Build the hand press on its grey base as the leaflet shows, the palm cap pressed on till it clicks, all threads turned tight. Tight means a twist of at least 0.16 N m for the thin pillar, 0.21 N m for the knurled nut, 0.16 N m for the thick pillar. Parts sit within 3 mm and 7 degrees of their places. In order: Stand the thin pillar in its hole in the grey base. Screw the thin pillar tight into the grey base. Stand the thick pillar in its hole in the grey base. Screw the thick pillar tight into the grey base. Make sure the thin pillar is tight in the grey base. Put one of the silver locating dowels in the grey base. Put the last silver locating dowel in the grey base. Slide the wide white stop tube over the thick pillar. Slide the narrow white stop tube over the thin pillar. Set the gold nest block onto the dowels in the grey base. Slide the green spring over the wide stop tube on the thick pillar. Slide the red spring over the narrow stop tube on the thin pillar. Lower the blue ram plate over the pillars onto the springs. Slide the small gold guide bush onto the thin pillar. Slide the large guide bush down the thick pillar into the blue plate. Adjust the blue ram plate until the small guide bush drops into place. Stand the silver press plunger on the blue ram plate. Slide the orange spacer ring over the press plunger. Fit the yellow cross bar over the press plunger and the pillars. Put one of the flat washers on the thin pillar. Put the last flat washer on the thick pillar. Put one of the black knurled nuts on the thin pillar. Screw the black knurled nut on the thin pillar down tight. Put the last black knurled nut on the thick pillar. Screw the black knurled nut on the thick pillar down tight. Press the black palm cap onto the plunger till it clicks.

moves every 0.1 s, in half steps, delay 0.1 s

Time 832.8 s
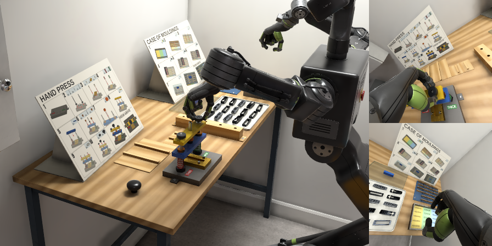C525 R591648740500600500430500571015t517526606i517568608m507544574r490540566l479539560e678632730 L515667612499600499598500481022t515472624i524435625m506435625r490458556l478458551e524598535

hold
hold
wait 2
L499500498499540498500
L501500497501582497500t502479493i498511496m500510496
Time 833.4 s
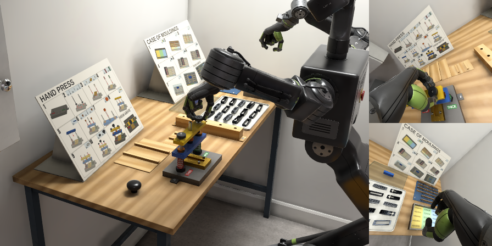C525 R591648740500600500430500571015t517526606i517568608m507544574r490540566l479539560e678632730 L515667612500600498596499471022t515472624i524436625m506435625r490458556l478458551e525600531

L500500496504594498500t503478493e532552405
L500500496502588499500i498512497
L499500498500580500500t502478493
L500500500500574500500
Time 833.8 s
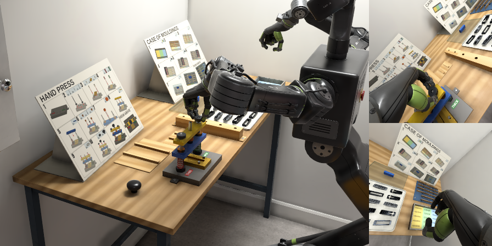C525 R591648740500600500430500571015t517526606i517568608m507544574r490540566l479539560e678632730 L515667612500600499559499419021t516472624i523435625m506435625r490458556l478458551e531609516

L499500498500572500500
L499500498502570499500
L501500497502570499500e495512503
L501500497500574500500
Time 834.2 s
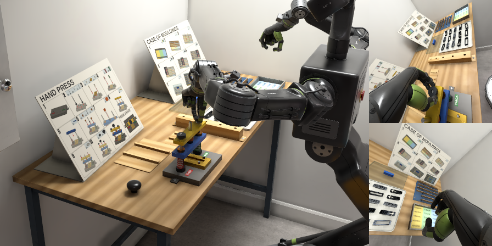C525 R591648740500600500430500571015t517526606i517568608m507544574r490540566l479539560e678632730 L515667612501600500511500401021t516471624i523435626m506435625r490458556l478458551e531613514

L499500498500582500500t500478493i498513496
L499500498500590500500
L501500497501598502500e461510557
L501500497501606502500
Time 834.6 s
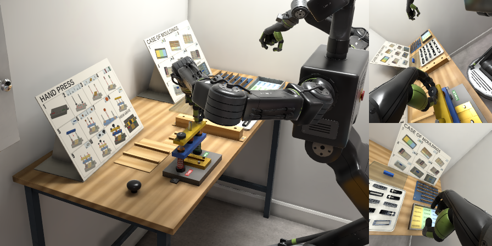C525 R591648740500600500430500571015t517526606i517568608m507544574r490540566l479539560e678632730 L514668612500600500449500414021t515471624i523435626m506435625r490458556l478458551e524616522

L499500498500610500500e456502585
L499500498500610500500
L502500499501610502500e468494595
L501502497501612502500
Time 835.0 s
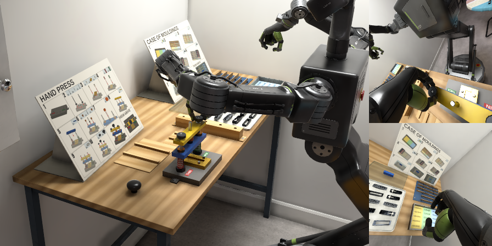C525 R591648740500600500430500571015t517526606i517568608m507544574r490540566l479539560e678632730 L514668612500600500403501477021t515472624i523435626m506435625r490458556l478458551e516617541

L501500497498612501500e481496591
L502500499498610501500e489490583
L502500499499610503500e502460574
L501500497499602503500e514436562
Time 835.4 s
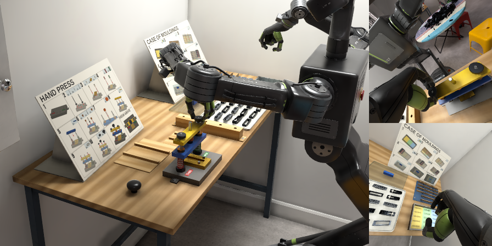C525 R591648740500600500430500571015t517526606i517568608m507544574r490540566l479539560e678632730 L514668612501600500417501556021t515472624i523435626m506435625r490458556l478458551e514613558

L501500497499564503500e514450538
L501500497501524502500
hold
hold
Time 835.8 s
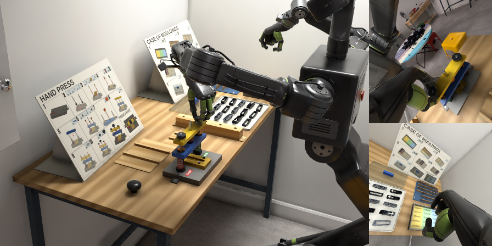C525 R591648740500600500430500571015t517526606i517568608m507544574r490540566l479539560e678633730 L514668612501600500436501577021t515472624i523435626m506436625r490458556l478458551e515607563

hold
hold
L501496497499490503500t500489497i499506498m500505498
L501492497499472503500t499500500i500501500m500501500
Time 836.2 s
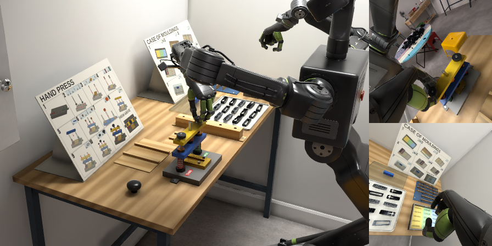C525 R591648740500600500430500571015t517526606i517568608m507544574r490540566l479539560e678633730 L514668612500600500434500575022t515472624i523435626m506435625r490458556l478458551e515607562

L501486497501438502500t500502500i500498500m500498500e502496472
L501484497503406501500t501504500i500496500m500496500e504494449
L501488497502392499500t501505500i500493500m500494500r500501502l500501501e507496432
L500494496502390499500i500494500r500503503l501503503e510502420
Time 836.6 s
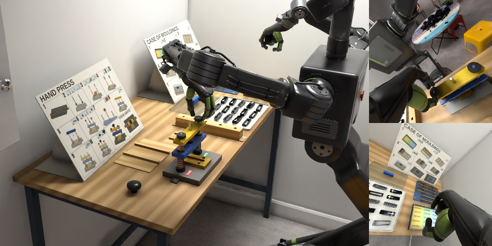C525 R591648740500600500430500571015t517526606i517568608m507544574r490540566l479539560e678632730 L514666612499600499403499524030t515476624i523431626m506431625r490458556l478459551e516606553

L500498496502388499500i500497500r500502506l501502505e513518407
L500498496502388499500r500501504
L502500495502388499500r500500503
L503498496503388501500r500500502l500500502e541498405
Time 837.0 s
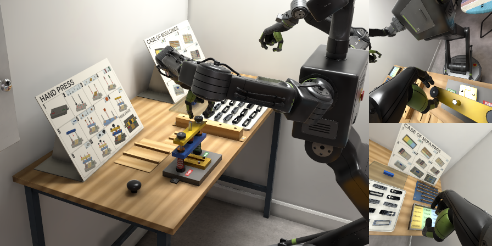C525 R591648740500600500430500571015t517526606i517568608m507544574r490540566l479539560e678633730 L514666611500600499416499445036t515479625i523428626m506428625r490460562l479461556e520609533

L501498497503390501500r500500502
L501498497503392501500r500500502l500500502
L502500499503400501500t500499500r500500502l500500502
L502498499503412501500r500500502
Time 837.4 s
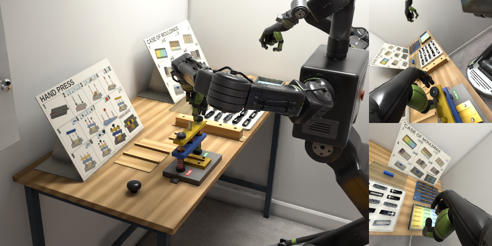C525 R591648740500600500430500571015t517526606i517568608m507544574r490540566l479539560e678632730 L514666611499600499480499402036t515479625i523428626m506428625r490460564l478461558e530607518

L502498499500426500500e521498474
L502498499500434500500r500500501e509512482
L502498499502440499500e504516489
L500498500502442499500
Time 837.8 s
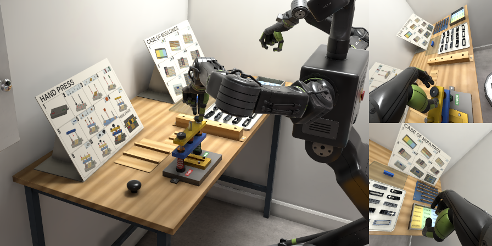C525 R591648740500600500430500571015t517526606i517568608m507544574r490540566l479539560e678632730 L515665611500600500530500404035t515478625i523428626m506428625r490460566l478461559e533608513

L499500498500440500500
L500500500500438500500
L502500499500432500500
L500498500500424500500
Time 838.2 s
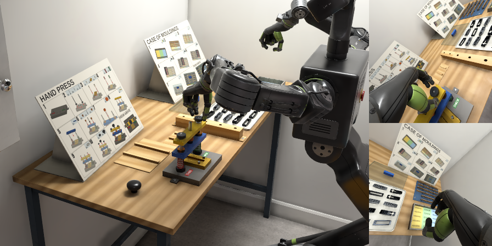C525 R591648740500600500430500571015t517526606i517568608m507544574r490540566l479539560e678633730 L515665611500600500569500428035t515478625i523428626m506428625r490460566l478461559e532604517

L500498500500412500500
L500500500500402500500
L500500500501394502500e476442616
L498500501501390502500
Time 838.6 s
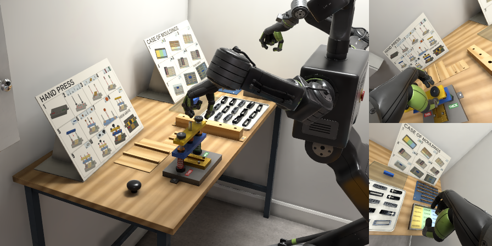C525 R591648740500600500430500571015t517526606i517568608m507544574r490540566l479539560e678633730 L515665611500600500599500489035t515478625i523428626m506428625r490460566l478461559e526593536

L500510500500388500500e484468625
L499520498501394497500e486486606
L501514497499432498500
hold
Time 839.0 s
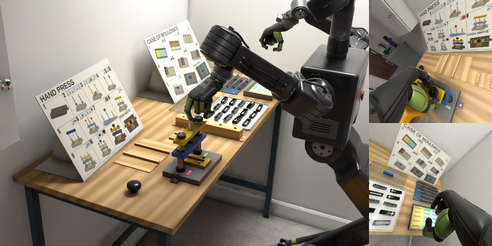C525 R591648740500600500430500571015t517526606i517568608m507544574r490540566l479539560e678632730 L514668612499600500584501555035t515478625i523428626m506428625r490460566l478461559e524589557

hold
L501500497500500500500
hold
hold
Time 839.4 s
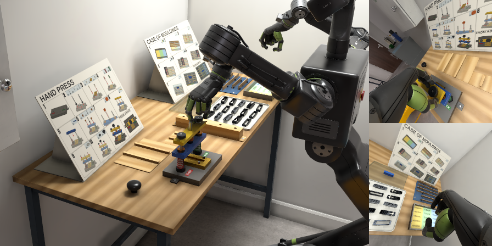C525 R591648740500600500430500571015t517526606i517568608m507544574r490540566l479539560e678632730 L515668612499600499583501556035t515478625i523428626m506428625r490460566l478461559e524589558

hold
hold
L499498498502502499500t500495500i500506500m500505500
L499496498
L499496498501504497500t500495500i500506500m500505500
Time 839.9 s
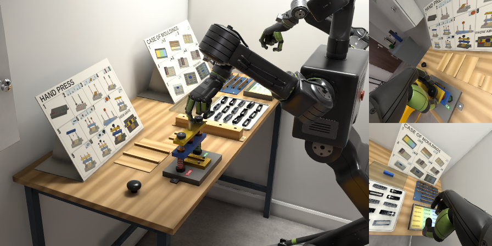C525 R591648740500600500430500571015t517526606i517568608m507544574r490540566l479539560e678632730 L514668612500600500583500556030t515476625i523431626m506430625r490460566l478461559e524589557

L499498498501508497500t500495500i500506500m500505500
L499498498500514500500t499500500i500502500m500505500
L501498497500526500500t500494498i500503499m500502499
L502500499500558500500t501485495i499507497m500505497r500499498l501500498
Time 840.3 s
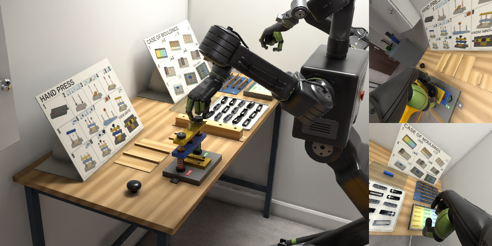C525 R591648740500600500430500571015t517526606i517568608m507544574r490540566l479539560e678632730 L514668612500600500587500549025t516475625i524434626m506435626r490460566l478461559e524590554

L501500497500590500500t502476492i499511496m500509495r500500497e508516414
L501498497503604501500t501480494m500508497l501499497
L501498497503606501500t501480494m500509497r500500497
L501498497501602502500t501478493i498511497m499510496r500500497l500500498e524550389
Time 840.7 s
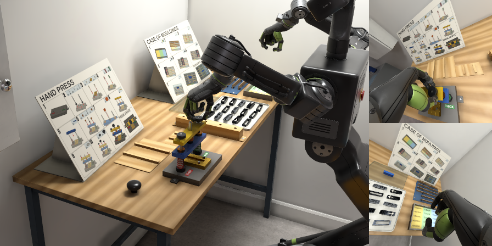C525 R591648740500600500430500571015t517526606i517568608m507544574r490540566l479539560e678632730 L515668612501600500599499486022t516472624i524435625m506434625r491460563l479460556e526597533

L501498497500596500500l500500498
L499498498500586500500r500500497l500500498
L499498498502580499500l500499498
L499496498502574499500e519526460
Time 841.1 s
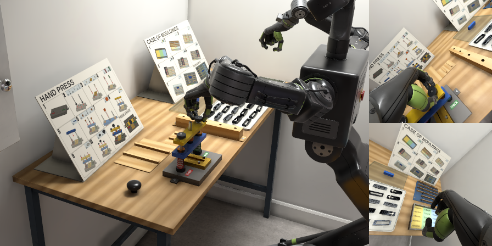C525 R591648740500600500430500571015t517526606i517568608m507544574r490540566l479539560e678632730 L515668612500600499568499427022t516471624i524435625m505434625r491460560l479460554e531606517

L499496498502568499500r499499498l500499498
L499498498503566501500
L499498498503566501500
L497496499500568500500t499485496i499508498m501507498r500499499l500499499
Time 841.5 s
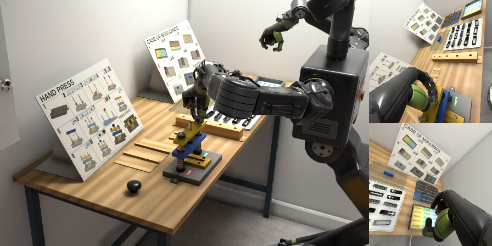C525 R591648740500600500430500571015t517526606i517568608m507544574r490540566l479539560e678633730 L515668612500600500524500403022t516471624i524435625m505434625r490459557l478459552e532611513

L497498499500572500500t499483495i498509497m501508497
L499498498501580502500t500481494i498511497m500509497r500499499e474510530
L499498498501588502500t500478493i498512496m500510496r500499499
L499498498500598500500
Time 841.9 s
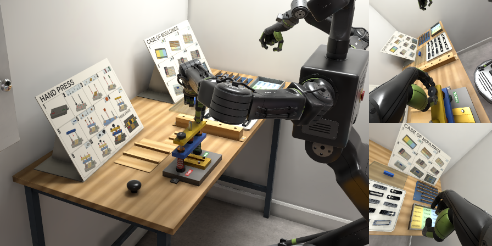C525 R591648740500600500430500571015t517526606i517568608m507544574r490540566l479539560e678632730 L515668611500600500470500405022t516472624i524435625m506434625r490458556l478458551e526614519

L500498500500606500500r500499499e455506577
L500498500500608500500
L500498500501610502500e461500594
L500498500499610503500
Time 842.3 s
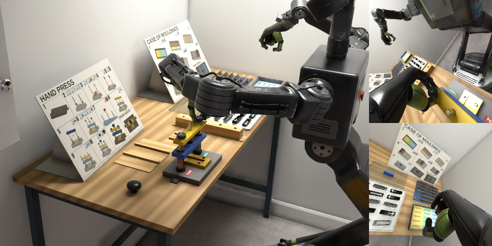C525 R591648740500600500430500571015t517526606i517568608m507544574r490540566l479539560e678633730 L514668611501600501412501452022t516471624i524435625m506434625r490457556l478458551e518615536

L500498500499610503500e475494596
L502498499498608501500
L502498499496608502500e489494583
L503498501497610504500e499472576
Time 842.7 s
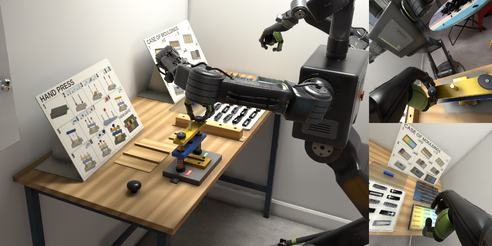C525 R591648740500600500430500571015t517526606i517568608m507544574r490540566l479539560e678632730 L514668612501600502404501529022t516472624i524436625m506434625r490457556l478458551e514615554

L503498501499602503500e510450562
L502498499499564503500
L502498499496526502500
hold
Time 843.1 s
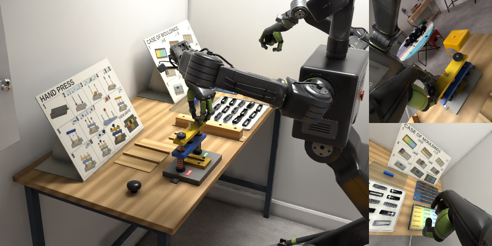C525 R591648740500600500430500571015t517526606i517568608m507544574r490540566l479539560e678633730 L514668612501600501436500577022t516472624i524435625m506434625r490457556l478458551e515609562

hold
L504492498500488504500t500484495i498509497m500508497
L505486497500470504500t500495499i499503499m500503499e503490488
L505482497500438504500t500501500i500499500m500499500e504488471
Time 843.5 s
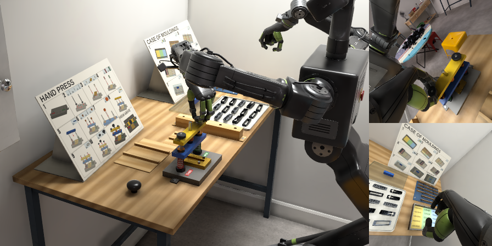C525 R591648740500600500430500571015t517526606i517568608m507544574r490540566l479539560e678633730 L514668612500600501432500573022t516472624i524435625m507434625r490457556l478458551e515608561

L504478498499408503500t500503500i500497500m500497500e506490453
L500486496500392500500t500504500i500495500m500494500e507500435
L499496494502388499500t500506500i500494500r500502504l501502502e510504420
L499500494502388499500t499504500r500501503l500501503
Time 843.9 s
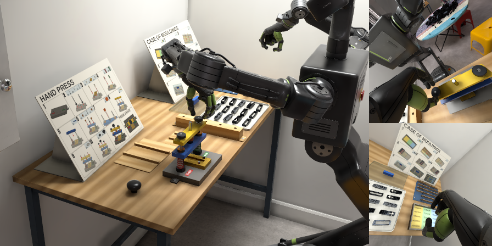C525 R591648740500600500430500571015t517526606i517568608m507544574r490540566l479539560e678632730 L515665612499600500401499515030t516475624i524431625m507430625r490457556l478458551e516607548

L500500496502388499500r500502507l501502506
L502500495502388499500i499500500r500501504l500501504
L502498495500390500500
L502500495500390500500r500500502l500500502
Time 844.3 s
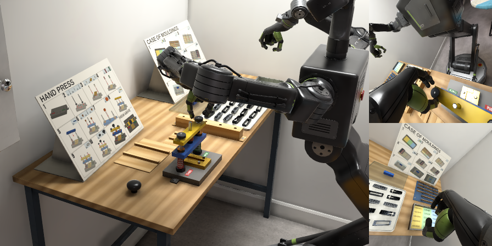C525 R591648740500600500430500571015t517526606i517568608m507544574r490540566l479539560e678632730 L515665612499600500422499437035t515478624i524428625m507428625r490460562l479460557e523609528

L501500497502392499500r500500502e549490426
L502500499503402501500r500500502e542494440
L502498499503412501500r500500502l500500501
L502498499503422501500r500500502l500500501e523502469
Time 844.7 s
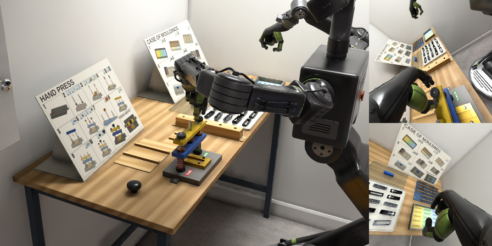C525 R591648740500600500430500571015t517526606i517568608m507544574r490540566l479539560e678632730 L515665612499600500486500401035t515479624i523428625m507428625r490460564l478460558e531608516

L502500499500432500500e510508484
L502500499500438500500
L499500498502440499500
L499498498502440499500
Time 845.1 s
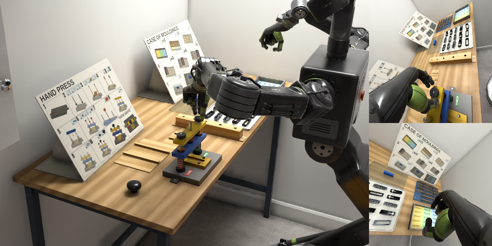C525 R591648740500600500430500571015t517526606i517568608m507544574r490540566l479539560e678632730 L515665612499600500535500406035t515479624i523428625m507428625r490460566l478460559e533608513

L500498500500438500500
L500500500500432500500
L500500500500424500500
L500500500502412499500
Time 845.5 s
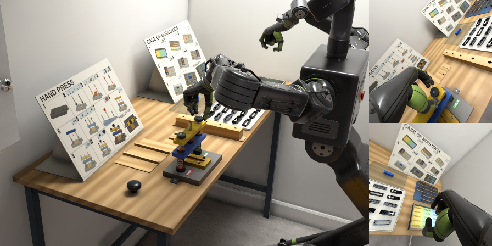C525 R591648740500600500430500571015t517526606i517568608m507544574r490540566l479539560e678632730 L515665612499600500574500433035t515479624i523428625m507428625r490460566l478460559e530601520

L500498500502402499500e476440598
L500498500500394500500
L498500501500390500500
L500510500502388499500e486470624
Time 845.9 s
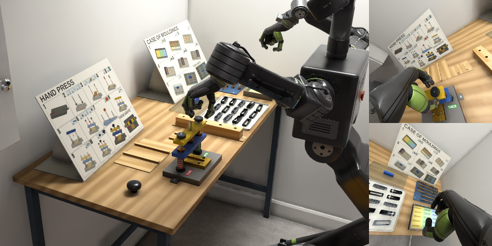C525 R591648740500600500430500571015t517526606i517568608m507544574r490540566l479539560e678632730 L515665612499600500600501499035t515479624i523428625m507428625r490460566l478460559e526591543

L499520498500394500500e488484610
L501514497500434500500
L501506497499476498500
hold
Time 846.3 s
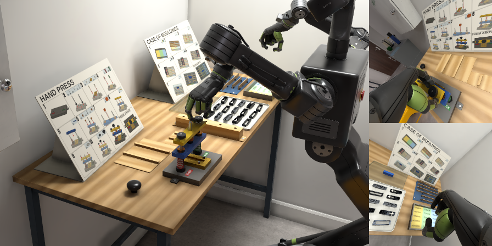C525 R591648740500600500430500571015t517526606i517568608m507544574r490540566l479539560e678632730 L515668612498600500583501556035t515479624i523428625m507428625r490460566l478460559e524589557

hold
L501498497500500500500
hold
Lt500495500i500504500m500505500
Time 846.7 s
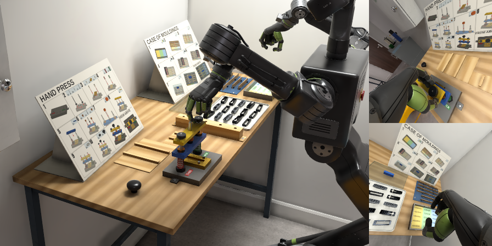C525 R591648740500600500430500571015t517526606i517568608m507544574r490540566l479539560e678632730 L515668612499600500583501556035t515479624i523428625m507428625r490460566l478460559e524589557

L499500498
L498500496501502497500t500495500i500505500m500505500
L498500496501504497500t500496500i500505500m500505500
L501500497500508500500t499499500i500505500m500505500
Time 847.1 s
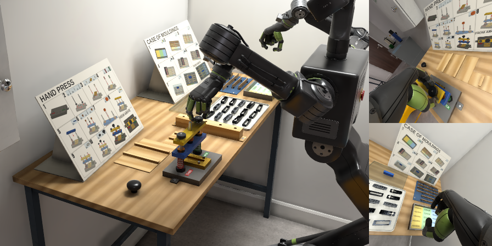C525 R591648740500600500430500571015t517526606i517568608m507544574r490540566l479539560e678632730 L515668612500600500583500556026t516474624i524433625m507433625r490460566l478460559e524589557

L501498497500514500500i500501500m499500500
L501498497500526500500t500490498i499504499m499503499r500500499
L501500497500558500500t501482495i499508498m499507497r500500497l501500498
L501500497500590500500t502477492i499511496m500510495e508516414
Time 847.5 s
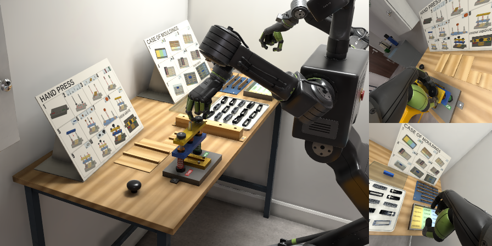C525 R591648740500600500430500571015t517526606i517568608m507544574r490540566l479539560e678632730 L515668612500600500591500541023t515473624i523434626m506435625r490460566l478460559e524590551

L501498497500604500500r500500497l501499497
L501498497500606500500t501478493i498513496m500511496r500500497e519542382
L499498498500602500500r500500497l500500498
L499498498500596500500r500500497l500500498
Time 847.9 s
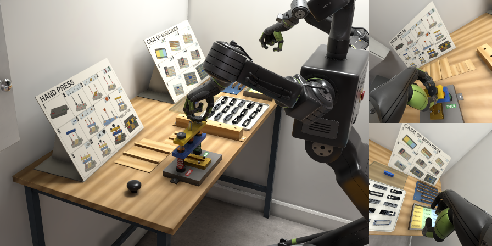C525 R591648740500600500430500571015t517526606i517568608m507544574r490540566l479539560e678632730 L515668612500600500595499468021t516471624i524434625m506435625r490460562l479460556e528598528

L501498497502586499500r500500497l500500498
L501498497502580499500
L501498497500574500500r500499497l500499498
L502498499500568500500
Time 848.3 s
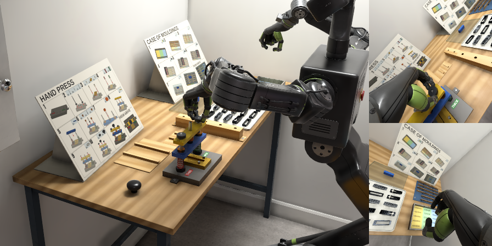C525 R591648740500600500430500571015t517526606i517568608m507544574r490540566l479539560e678632730 L515668611500600500558500418021t516471624i524434625m506435625r490460559l479460554e532608515

L502498499502566499500
L501498497502566499500r499499499l500499498
L501498497500568500500
L502498499500568500500
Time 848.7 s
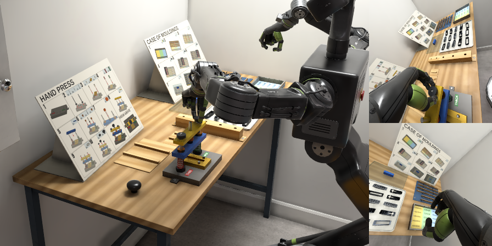C525 R591648740500600500430500571015t517526606i517568608m507544574r490540566l479539560e678632730 L515668611500600500513500401021t516471624i524434625m506435625r490459556l478458551e531613514

L502498499500556500500r500498499
L501498497500540500500
L503498496500532500500
L504498498500530500500
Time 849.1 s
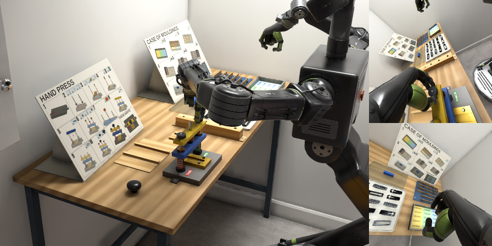C525 R591648740500600500430500571015t517526606i517568608m507544574r490540566l479539560e678632730 L514668612500600500476500403021t515471624i524435625m506435625r490457556l478458550e528615517

L501498497500530500500
L501498497500536500500e486496522
L503498496498562501500
L503498496498590501500
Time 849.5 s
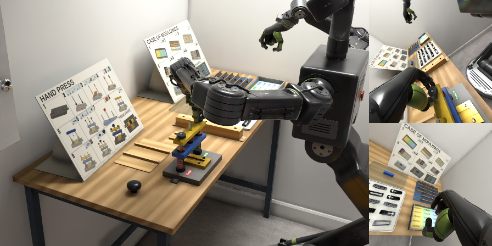C525 R591648740500600500430500571015t517526606i517568608m507544574r490540566l479539560e678633730 L514668611500600500451500413021t515471624i524435625m506435625r490457556l478458550e524615523

L501500497500604500500e458500584
L501498497500608500500
L503498496501608502500
L503498496501608502500e477492591
